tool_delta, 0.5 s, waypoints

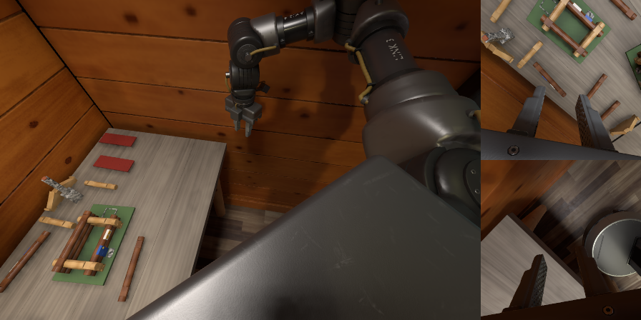R 9 493 475, 0 100 0, 78 0 -62, 36. L -571 332 128, 1 100 0, 37 0 -93, 37. Base. Camera 1500, 0 82 57, 100 0 0

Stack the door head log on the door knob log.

R501501500 L411500666501499443501 B500500500
